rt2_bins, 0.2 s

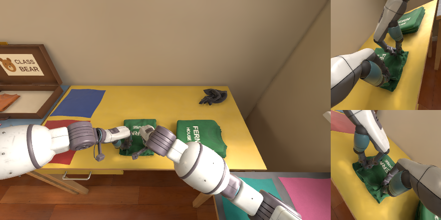R 546 86 778, 3 1 -100, 91 42 3, 0, tips 22 48 154, 31 65 155, 5 62 153. L 539 203 777, 2 -2 -100, -74 67 -3, 0, tips 21 -52 152, 31 -62 154, 6 -64 154. Base. Head 0 48. Camera 203 0 1423, 67 0 -74, 0 -100 0

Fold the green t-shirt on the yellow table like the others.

0 127 128 125 130 127 128 255 128 128 128 128 128 128 128 128 128 128 128 126 127 128 129 255 128 128 128 128 128 128 128 128 128 128 128 128 128 128
